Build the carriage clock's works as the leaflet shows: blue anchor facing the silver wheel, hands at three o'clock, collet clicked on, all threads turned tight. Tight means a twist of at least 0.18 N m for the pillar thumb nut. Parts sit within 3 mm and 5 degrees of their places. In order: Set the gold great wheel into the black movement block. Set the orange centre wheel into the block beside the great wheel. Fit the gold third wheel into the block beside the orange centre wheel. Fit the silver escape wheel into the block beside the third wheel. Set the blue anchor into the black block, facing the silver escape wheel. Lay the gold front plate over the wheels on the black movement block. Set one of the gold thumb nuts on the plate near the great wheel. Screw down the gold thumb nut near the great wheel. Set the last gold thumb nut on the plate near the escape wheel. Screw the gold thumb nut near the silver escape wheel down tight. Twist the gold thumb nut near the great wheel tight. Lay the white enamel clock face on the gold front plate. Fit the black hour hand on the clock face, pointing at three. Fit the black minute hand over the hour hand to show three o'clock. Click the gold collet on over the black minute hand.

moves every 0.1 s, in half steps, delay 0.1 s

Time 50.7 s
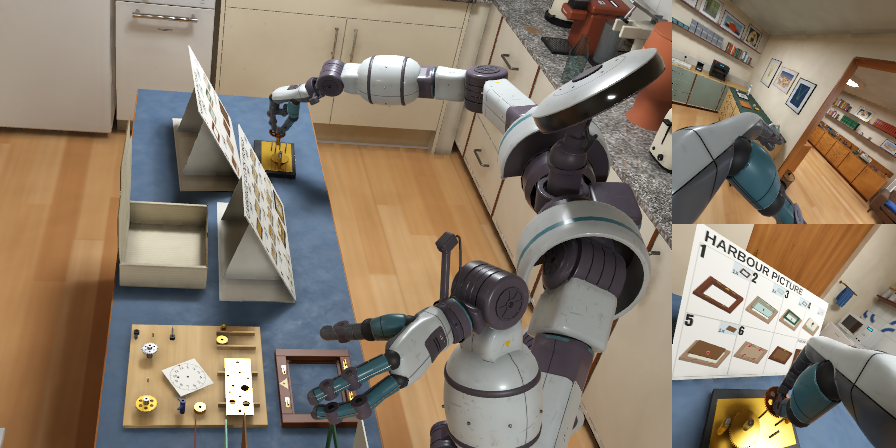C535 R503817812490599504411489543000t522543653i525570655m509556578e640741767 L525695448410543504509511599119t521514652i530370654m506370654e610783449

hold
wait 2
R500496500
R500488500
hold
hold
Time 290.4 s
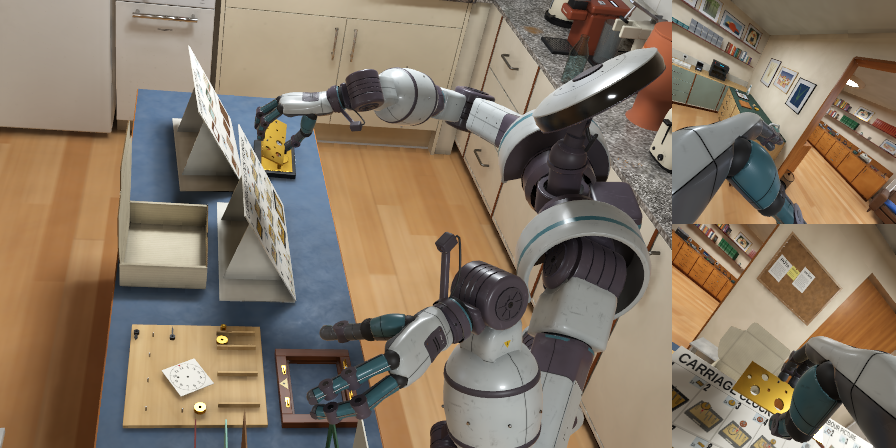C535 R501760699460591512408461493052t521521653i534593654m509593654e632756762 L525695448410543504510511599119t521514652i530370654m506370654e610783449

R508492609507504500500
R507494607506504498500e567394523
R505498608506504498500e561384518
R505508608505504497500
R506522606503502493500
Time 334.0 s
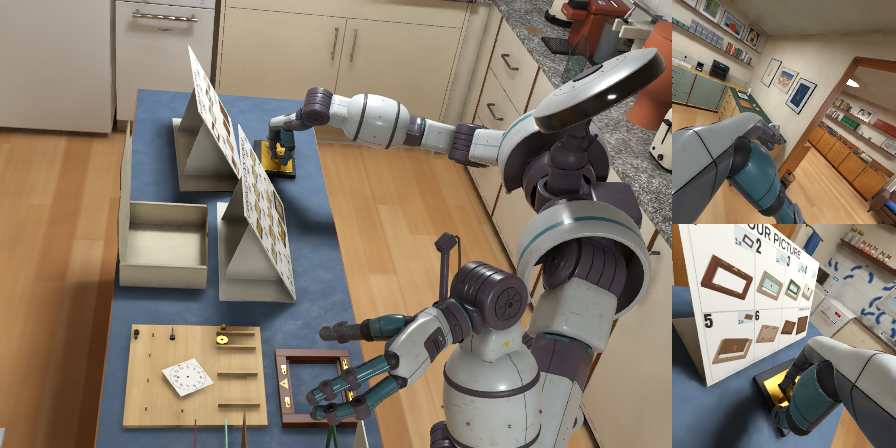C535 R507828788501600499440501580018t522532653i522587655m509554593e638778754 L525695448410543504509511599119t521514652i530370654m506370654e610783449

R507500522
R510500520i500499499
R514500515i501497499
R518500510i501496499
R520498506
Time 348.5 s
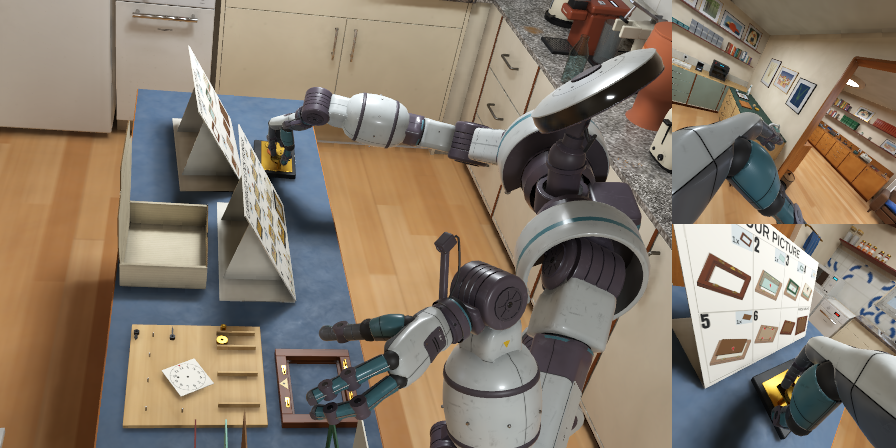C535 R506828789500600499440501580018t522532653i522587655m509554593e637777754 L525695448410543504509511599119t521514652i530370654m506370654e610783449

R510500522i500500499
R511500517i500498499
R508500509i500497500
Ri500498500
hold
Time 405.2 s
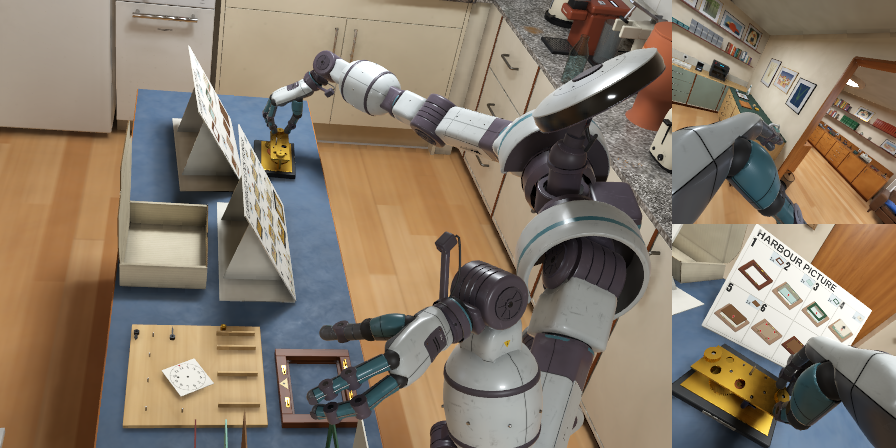C535 R506827828496600500400496493019t521539654i533578655m509579655e609762753 L525695448410543504509511599119t521514652i530370654m506370654e610783449

Rt500507498i500498499m500497498
Rt502518494i499493497m499492496
R501500502500504500500t502522492i499491496m499489496
R501500502500516500500
R498500501500530500500i498490497
R499500498500536500500t502520493i498489497e564518514
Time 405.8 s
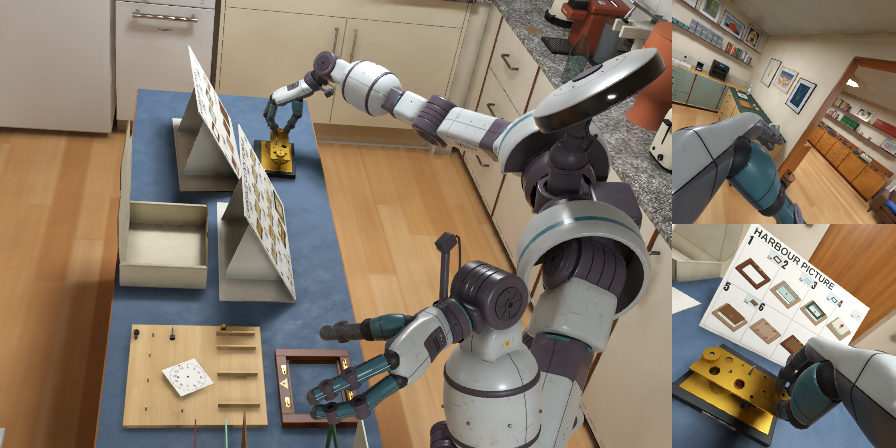C535 R506827829496600500400496500014t522542653i535577654m508576653e615765754 L525695448410543504510511599119t521514652i530370654m506370654e610783449

R499500498501538502500t502523492i497487496m500491496
R499500498501538502500t503525491i497486496m500489496
R499504498499536503500
R499508498498522501500i498492497m500490496
Rt503517493i499491497m500490495
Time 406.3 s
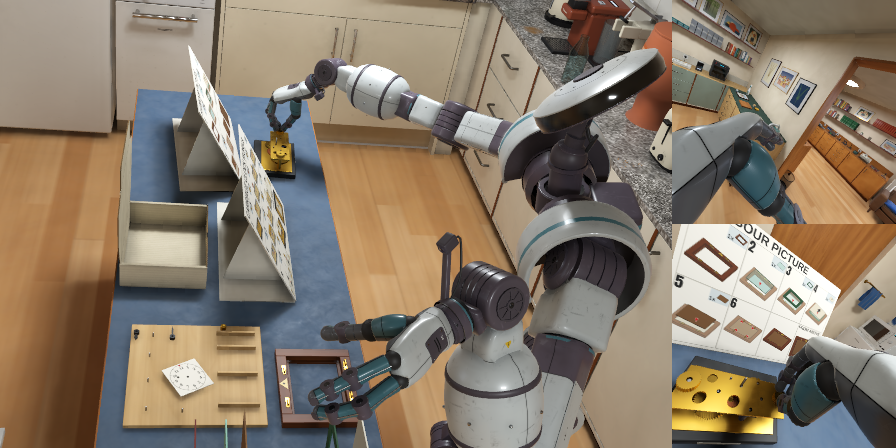C535 R506826828496600502405495530002t521551650i533572653m508574653e625766757 L525695448410543504510511599119t521514652i530370654m506370654e610783449

Rt503518492i499491496
R499510498500500500500
hold
hold
R498502501500500500500
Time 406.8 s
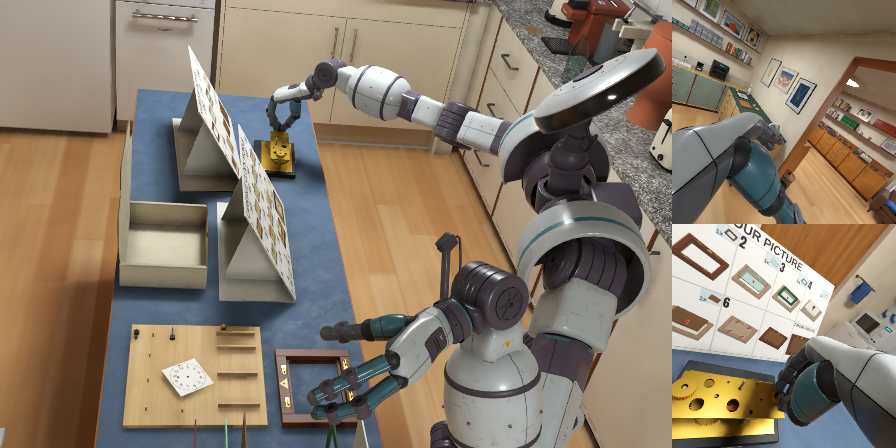C535 R506826828496600502406495534002t522551650i534572653m509574654e626766757 L525695448410543504509511599119t521514652i530370654m506370654e610783449

hold
hold
hold
R500500500500500500500
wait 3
Rt502518493
Rt502514495i498493498m499492496
Rt500499500i499501500m500500499
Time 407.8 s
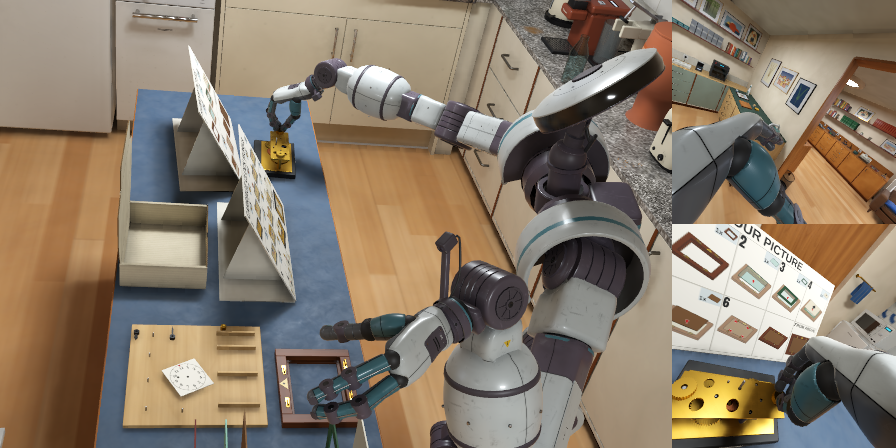C535 R506826829496600502406495534002t522551650i534572653m509574654e627766758 L525695448410543504509511599119t521514652i530370654m506370654e610783449

Rt499485502i500509501m500508500
Rt499480503i500512501m501511501
Rt499479503
Rt500489501
Rt500497500
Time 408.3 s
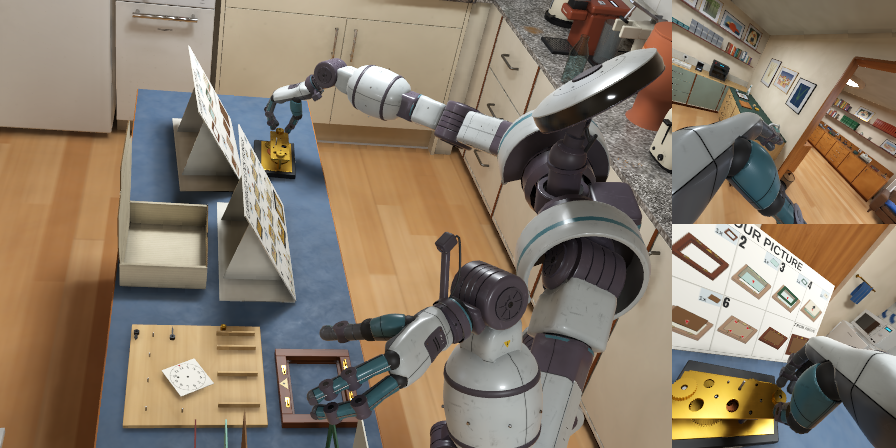C535 R506826829496600502406495534029t521534653i533583654m509583654e627766757 L525695448410543504509511599119t521514652i530370654m506370654e610783449

Rt500501500
hold
hold
R496514498500488500500
R494526494500476500500
R494522494500470500500
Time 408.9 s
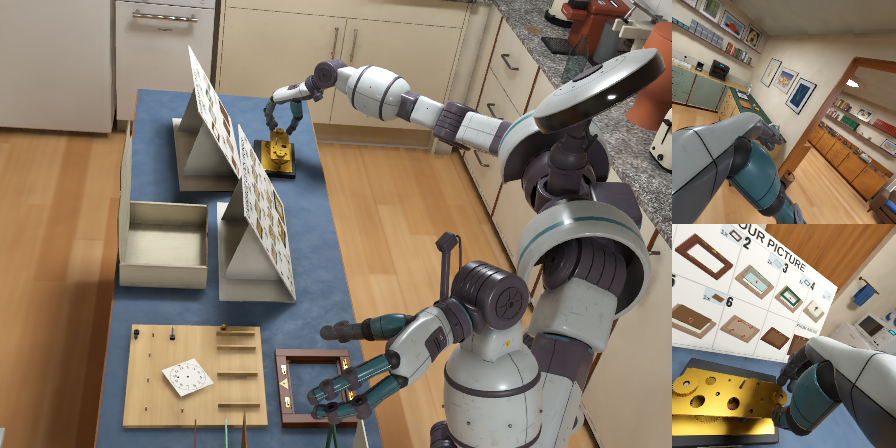C535 R506828828496600502404495529033t521531653i533584654m509585654e626766757 L525695448410543504509511599119t521514652i530370654m506370654e610783449

R497508499499470498500
R498508501499470498500
R498508501500472500500
R500508500500482500500
R501508502
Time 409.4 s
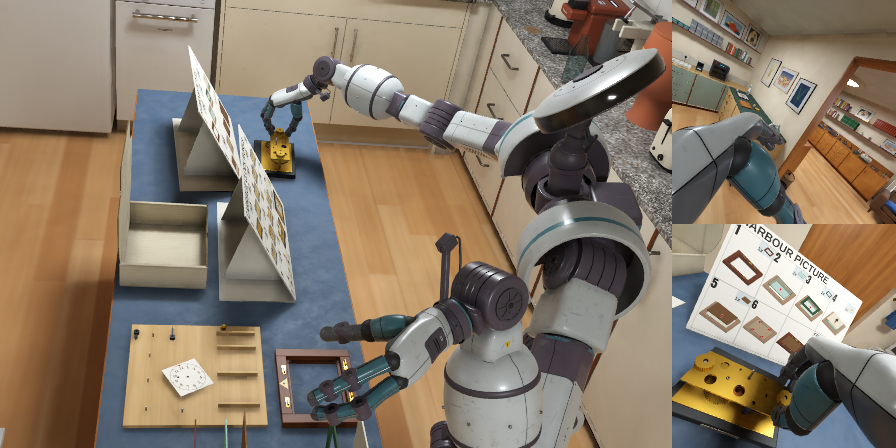C535 R505829827495600500400495503033t522532653i533584654m509585654e615765754 L525696448410543504509511599119t521514652i530370654m506370654e610783449

Rt499500500
hold
R499506503
R499504506t498499500i501499500
R500500507
hold
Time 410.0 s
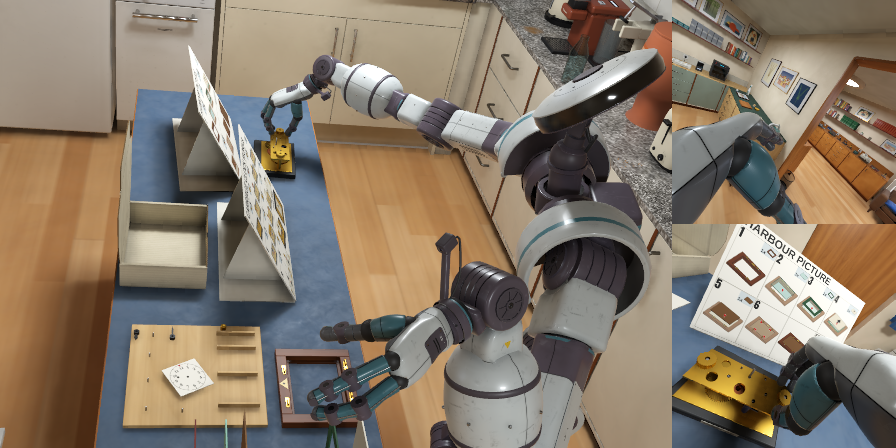C535 R505829828496600500400496503032t522532653i533584654m509585654e614765754 L525696448410543504509511599119t521514652i530370654m506370654e610783449

hold
hold
Rt499499501
R500500500t500500501i499499500m500499500
Rt501504500i499496500m500495500
Rt501506499
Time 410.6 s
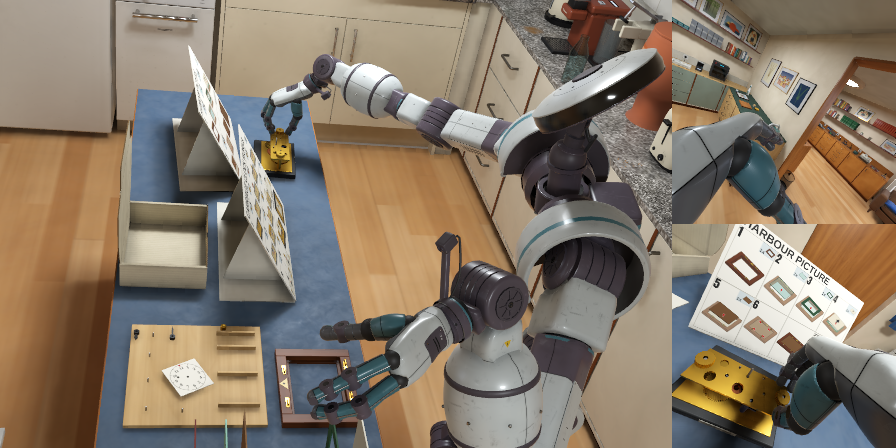C535 R505828828496600500400496503032t520532654i534583654m509584654e614764754 L525695448410543504509511599119t521514652i530370654m506370654e610783449

Rt501507499i500496500m500495500
R499500498t500501500i500496500m500495500
Ri500496500m500495500
Ri500495500m500495500
Rt501503500i501500500m500500499
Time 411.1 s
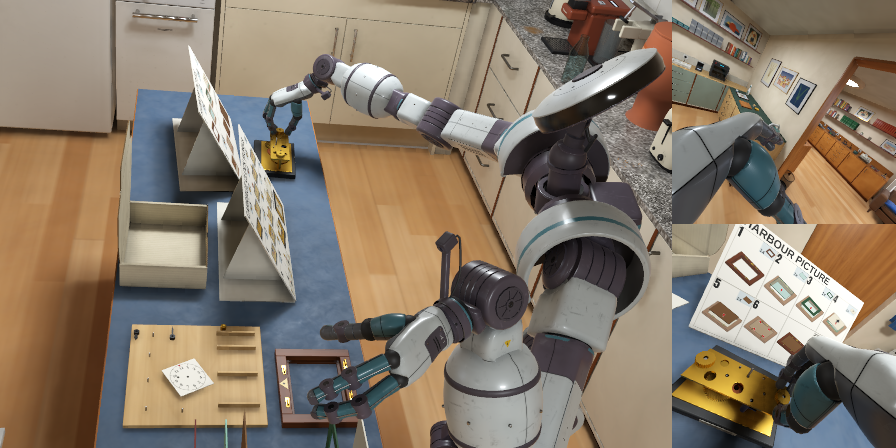C535 R505828828496600500400496503023t521533654i533577655m509576655e614765754 L525695448410543504509511599119t521514652i530370654m506370654e610783449

Rt502511498i500498499m500498499
Rt503522494i499494498m499494497
Rt504531490i498488496m499488495
Rt504532489i498487495m499487494
hold
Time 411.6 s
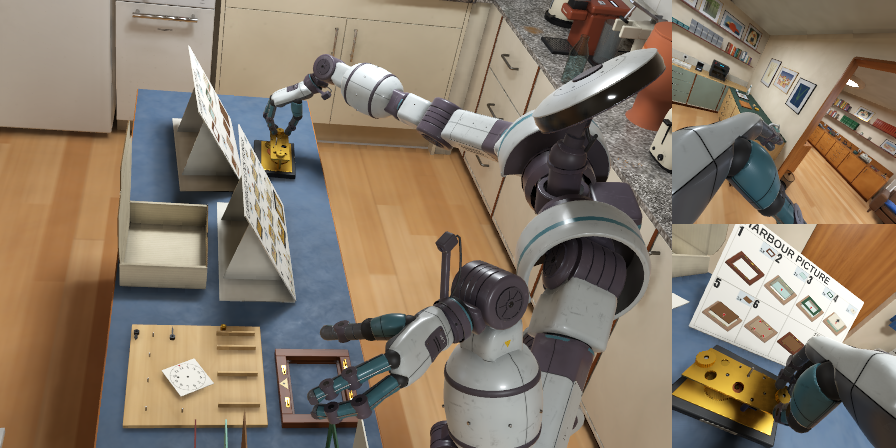C535 R505828828496600500400496503020t521535654i534576654m509575654e614765754 L525695448410543504509511599119t521514652i530370654m506370654e610783449

Rt504533488i497486495m499486494
Ri497487496
hold
Rm500487495
hold
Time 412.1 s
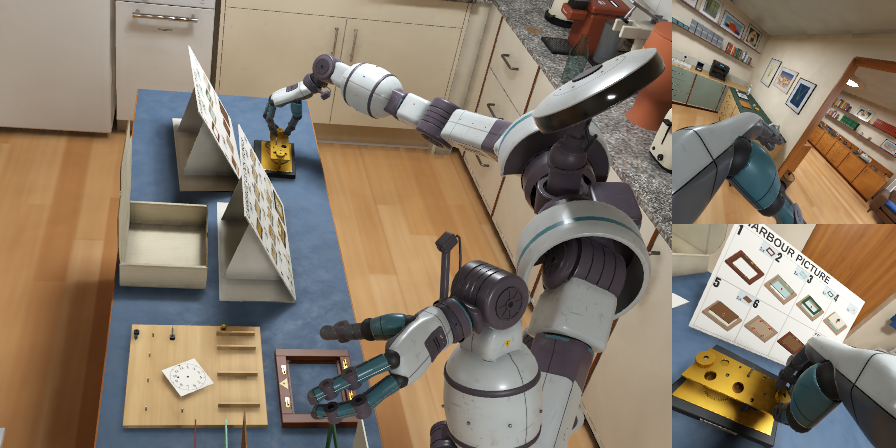C535 R505828828497600500400497503019t521535654i534576654m508574654e614764754 L525695448410543504509511599119t521514652i530370654m506370654e610783449

Ri498486495
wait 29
Ri497487496
hold
hold
hold
hold
hold
R500500500499514503500
R500500500499530503500
R499500498501538502500
R498498497501536502500i498486495
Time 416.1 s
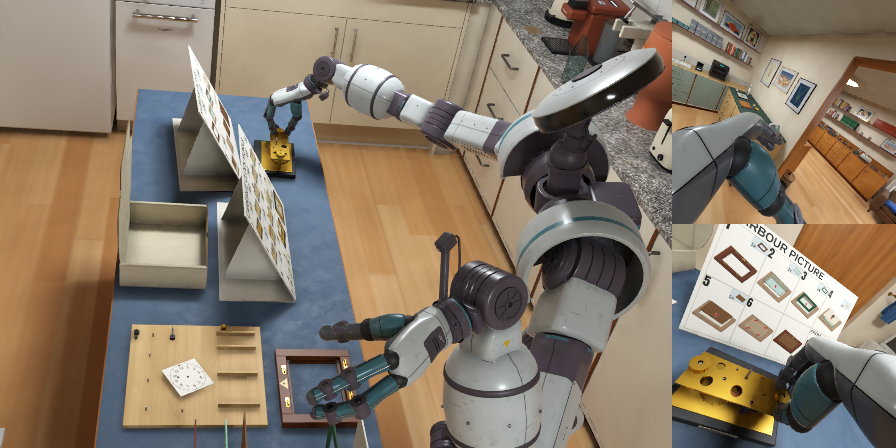C535 R505828829496600500401496514019t519536653i534576655m509573654e618766755 L525695448410543504510511599119t521514652i530370654m506370654e610783449

R498498497499522503500
Rt510533489
hold
hold
hold
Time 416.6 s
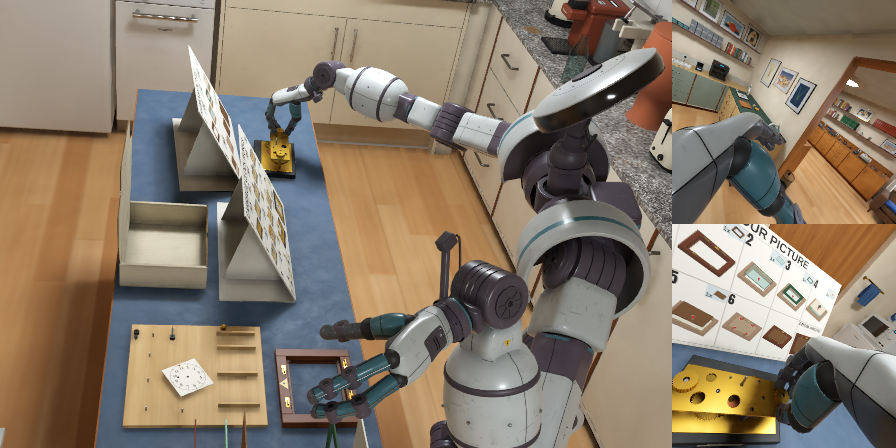C535 R506829829496600501405496530018t516536653i535576655m509572654e624767756 L525695448410543504509511599119t521514652i530370654m506370654e610783449

R500500500500500500500
Rt512533488i496485494m499490495
hold
hold
Rt509526492i498486496m500493497
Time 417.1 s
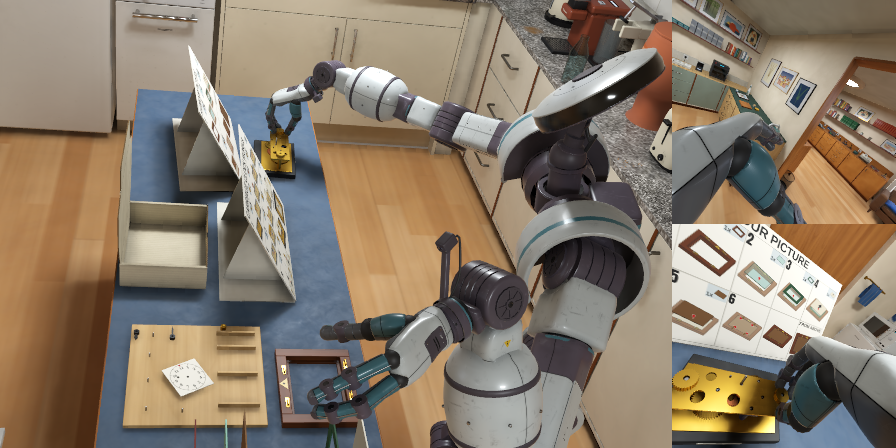C535 R506829829497600501404497529017t517537653i534577655m508571653e623767756 L525695448410543504509511599119t521514652i530370654m506370654e610783449

R498498497t503510498i499494499m500498499
Rt500499500i500499500m500501500
Ri500501500
Rt500499500m500501500
Rt500499500i500501500m500502500
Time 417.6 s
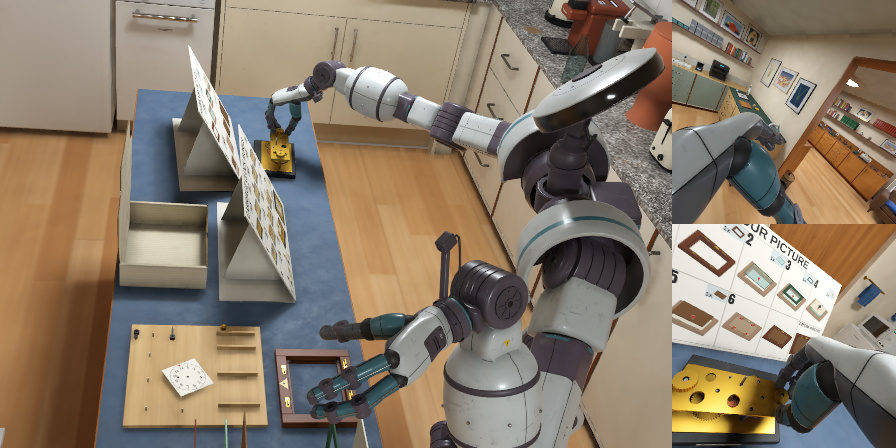C535 R505828829497600501404496529020t517535653i534579655m508572653e623767756 L525695448410543504509511599119t521514652i530370654m506370654e610783449

Rt500497500i500503500m500503500
Rt501495500i500506500m501509501
Rt503496500m501512501
R500500500t504499500i500502500m501510501
Rm501504501
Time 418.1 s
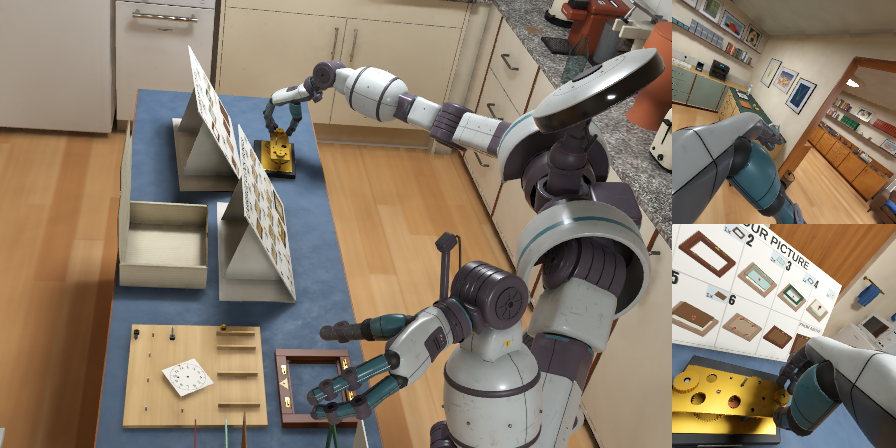C535 R505828828496600501405496529033t518531653i534584655m508583654e623767756 L525695448410543504509511599119t521514652i530370654m506370654e610783449

Rt502501500i499499500m500499500
Rt501501500m500498500
Rm500499500
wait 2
R497498495499518503500
R493496493499530503500
R494496494500524500500
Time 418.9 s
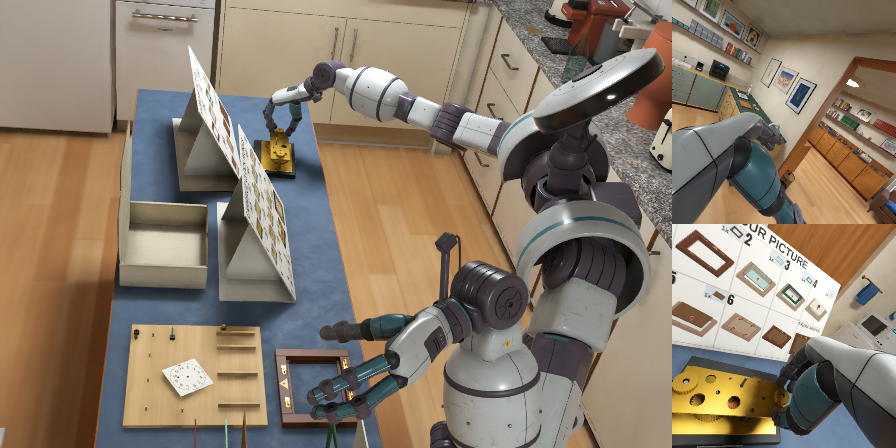C535 R505828828496600501406496534033t520531653i533584655m509584655e625767757 L525695448410543504509511599119t521514652i530370654m506370654e610783449

R495498496500510500500t502503500
hold
hold
Rt501503500i500497500m500498500
R501500502t500506500i500494500m500495500
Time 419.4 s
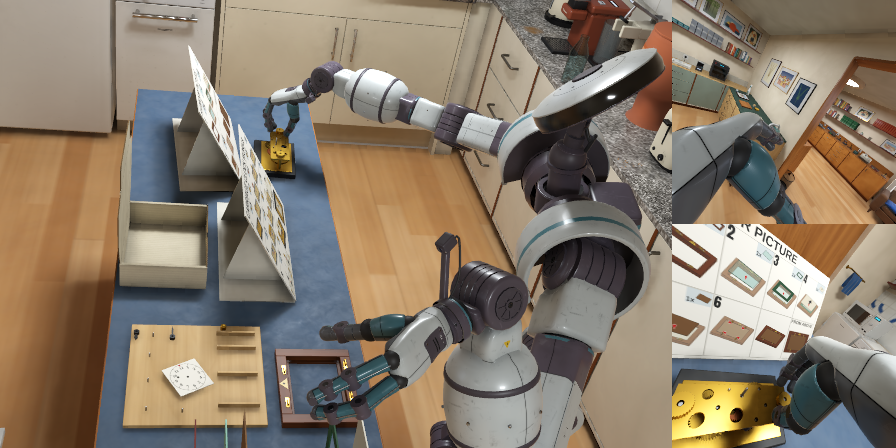C535 R504828827496600501410496544031t521532654i533584655m509584655e627767757 L525695448410543504509511599119t521514652i530370654m506370654e610783449

Ri500494500m500495500
Rt500506500i500494500m500495500
Rt500500499i500494500m500495500
Ri500494500m500495500
Ri500493499m500500499
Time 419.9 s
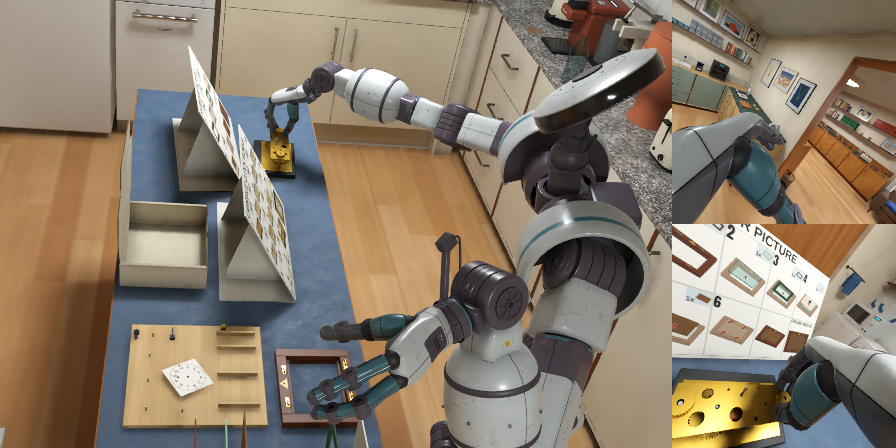C535 R505828828496600501410496544020t522536654i533575655m509578655e627767757 L525695448410543504509511599119t521514652i530370654m506370654e610783449

Rt500501500i500493499
Rt500505499i500497499m500496499
Rt501515497i499494498m500491498
Rt501515496
Rt501517495i498492497m499491496
Rt501519494i498491496m499490495
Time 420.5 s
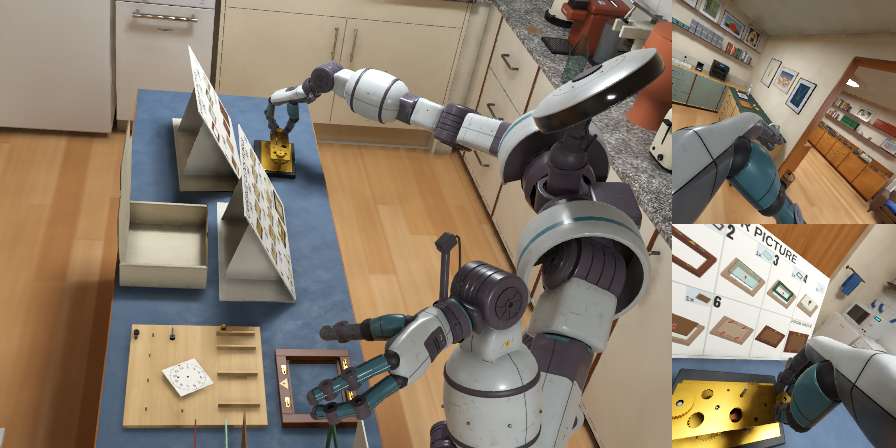C535 R504828828496600501410496544015t522537653i534570655m509576655e627767757 L525695448410543504509511599119t521514652i530370654m506370654e610783449

Rt501520494i498490496m499489495
Rt502521493m499488495
R501500502500502500500t502526491i497489495m499486494
R500500500500516500500t502528490i497488495m499485494
R500498500500530500500m499485493
R501500502500536500500t501525492i498489496m499486494
R501500502500536500500t501525491m499485493
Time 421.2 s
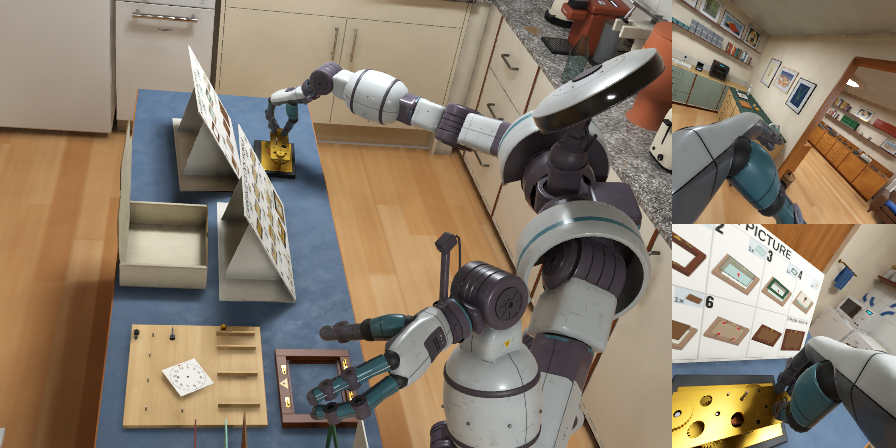C535 R504828827496600502415496553013t522539652i533568654m508576654e628767757 L525695448410543504509511599119t521514652i530370654m506370654e610783449

R501500502500524500500t501527490m500484493
hold
R503500501t501524492i498492497m500485494
Rt501526490i497490496m499484492
R503500501500502500500m499483492
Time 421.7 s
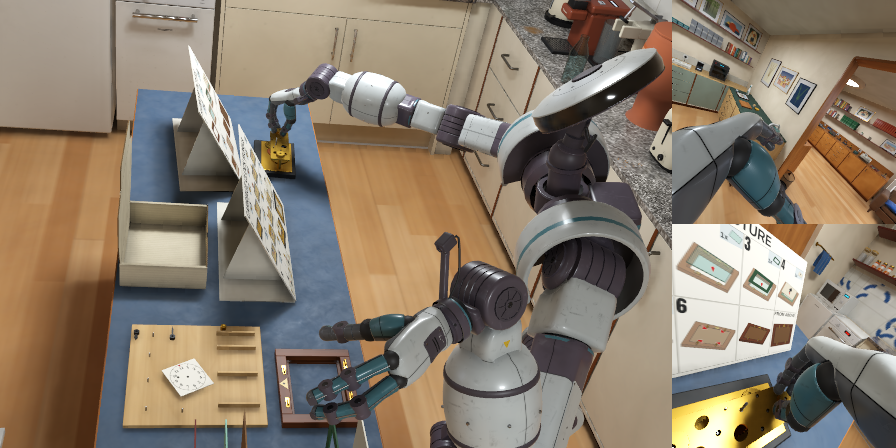C535 R504828827496600502426496567012t523539653i534567654m509576655e628768757 L525695448410543504509511599119t521514652i530370654m506370654e610783449

R501500502500514500500
R501498502500524500500
R503498501500518500500
hold
hold
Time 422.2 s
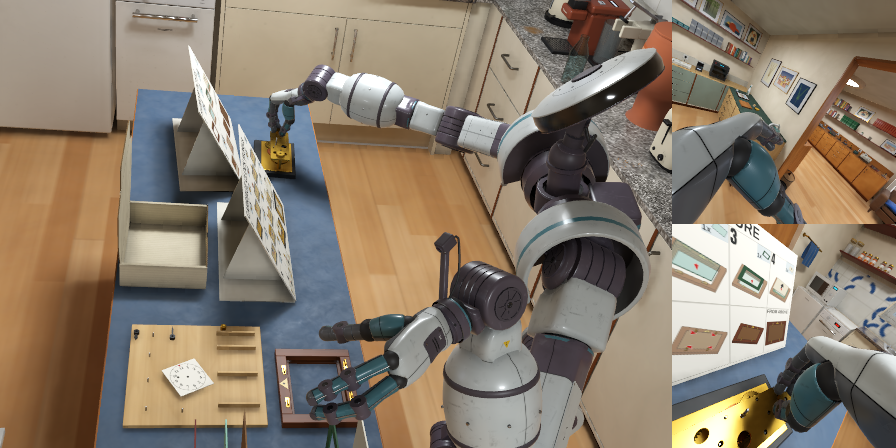C535 R504828827496600503434495575012t523540652i533568654m509576655e628769756 L525696448410543504509511599119t521514652i530370654m506370654e610783449

hold
R502498499
hold
Rt500525491i498490496
hold
Rt499516495i499494498m499489495
Rt500503499i499499499m500498499
Rt500499500i499501500m500501500
hold
R501500502t500499500i499500500
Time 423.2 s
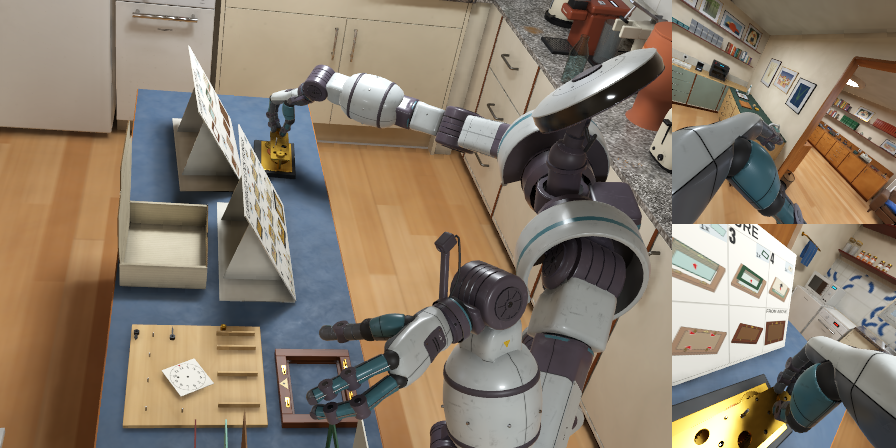C535 R504828827496600503434495575016t523538652i534570654m509579655e628769756 L525695448410543504509511599119t521514652i530370654m506370654e610783449

Ri500500499m500500499
Rt500496500i500503500m500503500
Rt499493500i500511500m500507499
Rt499493500i500515500m500506500
Rt499497501m500502500
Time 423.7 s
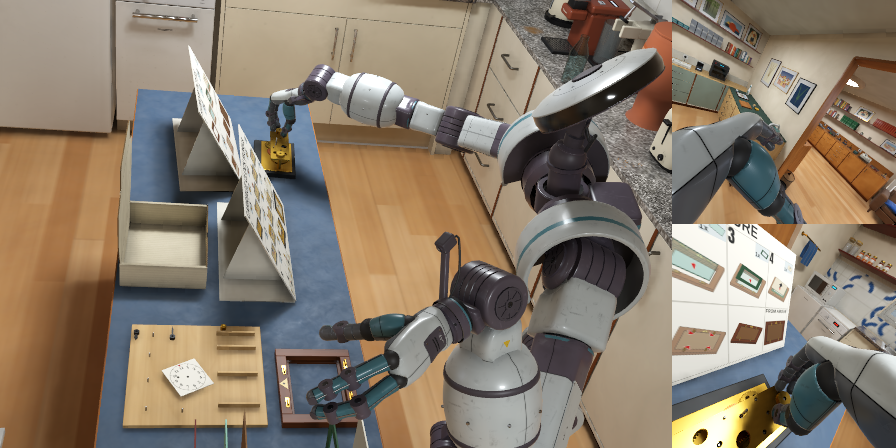C535 R505828828496600503434495575027t522533653i533577654m509583654e627769756 L525695448410543504509511599119t521514652i530370654m506370654e610783449

Rt499501500i500504500m500499500
R499500498
Rt500502500i500498501
hold
hold
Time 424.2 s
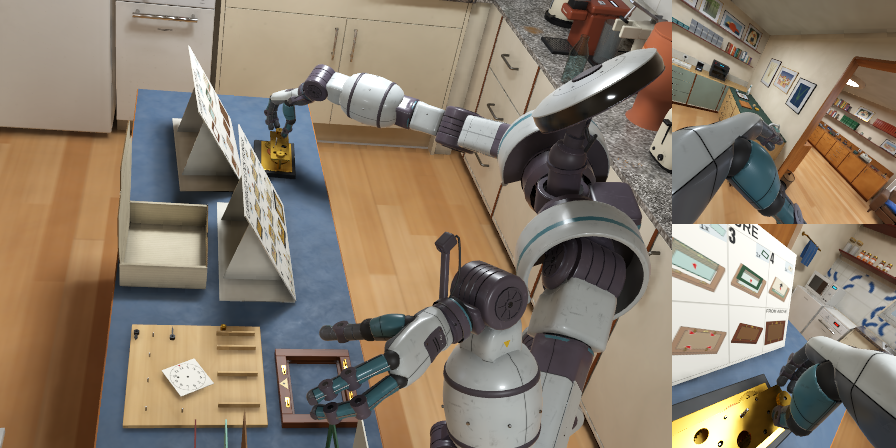C535 R504828827496600503434495575031t521533653i534584655m509584654e627769756 L525695448410543504509511599119t521514652i530370654m506370654e610783449

R504500502
R506500506500498500500
R506500506
hold
hold
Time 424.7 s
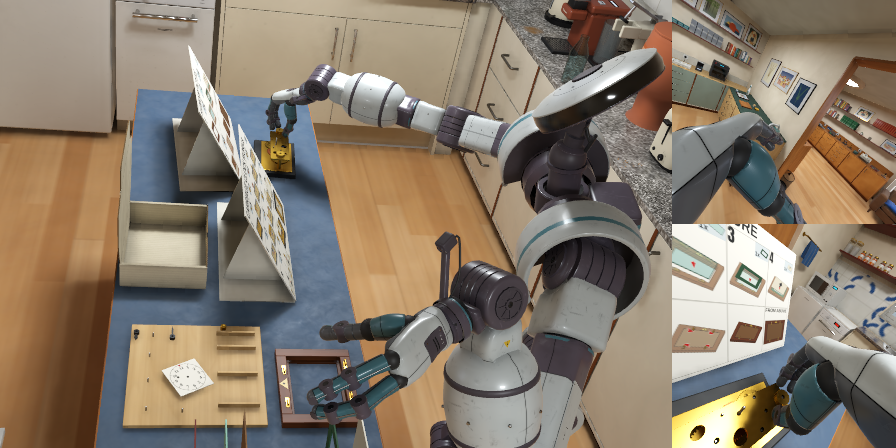C535 R505828828496600503433495574030t522533653i534583655m509584654e628769757 L525695448410543504509511599119t521514652i530370654m506370654e610783449

hold
Rt500503500i500495500m500497500
R500500500t500504500i500494500m500495500
Rt500504500i500494499
Rt500504500i500493499m500495500
Rt500504500i500494500m500495500
Rt500499500i500501500m500495500
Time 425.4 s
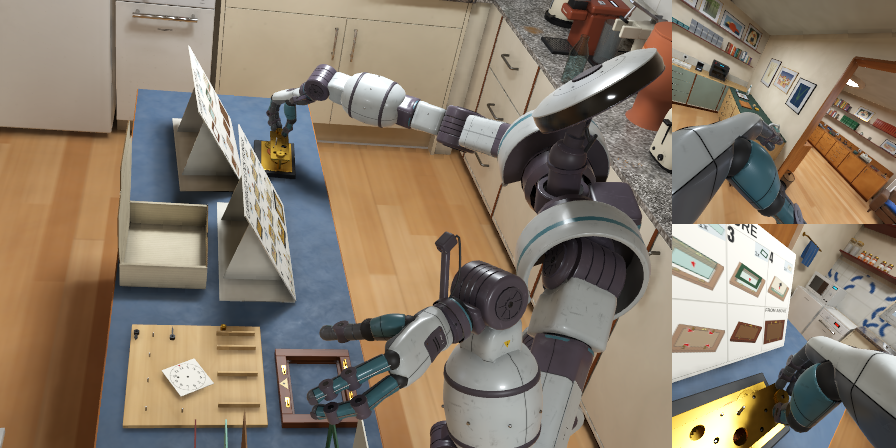C535 R505828828496600503433495574021t522537653i534577655m509578654e628769757 L525695448410543504509511599119t521514652i530370654m506370654e610783449

Rt500501500i500498500m500499500
Rt501512497i499493498m500496498
Rt502521494i498488497m500492496
Rt502522493i498488496m499491496
Rt502522493i498488496m499490496
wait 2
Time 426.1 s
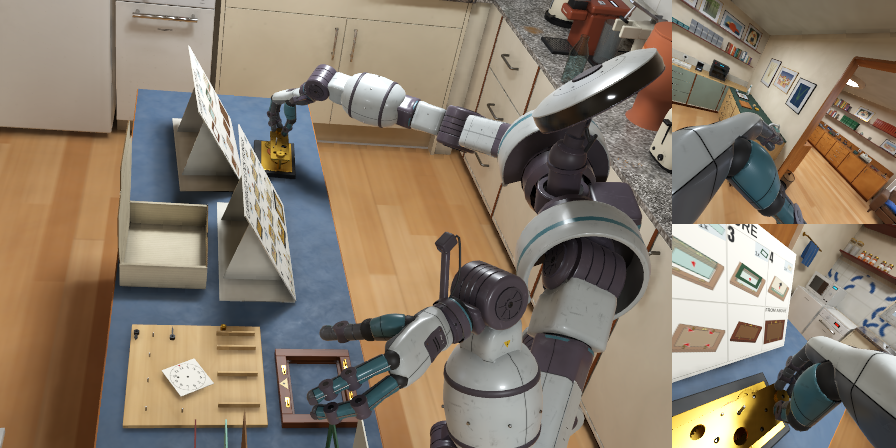C535 R505828828496600503433495574015t521539653i534575655m508574654e628769757 L525695448410543504509511599119t521514652i530370654m506370654e610783449

R500500500500516500500i497488496m500492497
R500500500499532498500
R499500498500538500500
R499500498500536500500
R500500500502524499500t504524492i497486495m500491496
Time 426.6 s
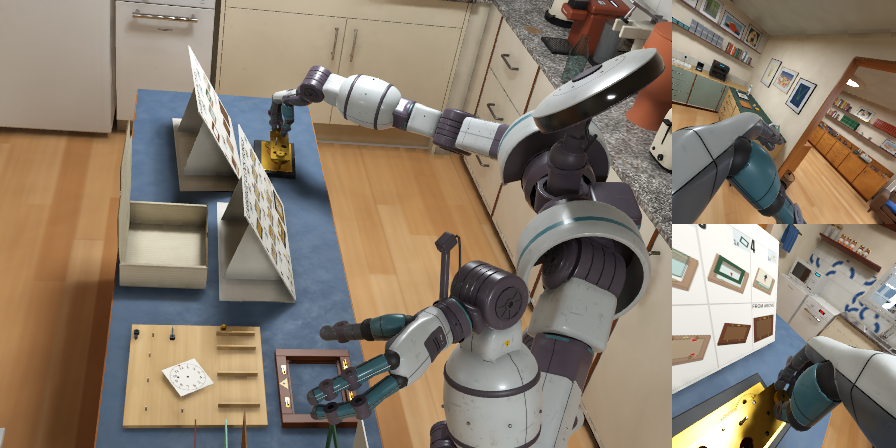C535 R505828828497600503450496587015t521539653i534575655m508574654e626770755 L525695448410543504509511599119t521514652i530370654m506370654e610783449

Rt504523493
Rt504524492
Rt504523492m500492496
R500500500500502500500t503521494i498487496m500493497
R500500500500516500500
